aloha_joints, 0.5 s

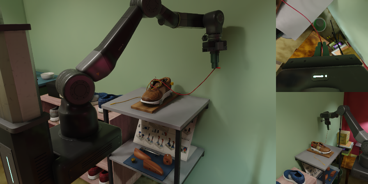R joints 22 55 38 -9 89 -75, 648 -349 1034, -9 -13 -99, 81 -59 0, 5. Torso joints 451. Base. Camera -422 -623 1253, 78 54 -32, 57 -82 -3
[0.388, 0.964, 0.668, -0.161, 1.546, -1.316, 0.04, 0.451, 0.000, 0.000, 0.000]

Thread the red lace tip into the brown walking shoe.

[0.328, 0.771, 1.044, -0.019, 1.377, -0.272, 0.00, 0.451, 0.000, 0.000, 0.000]
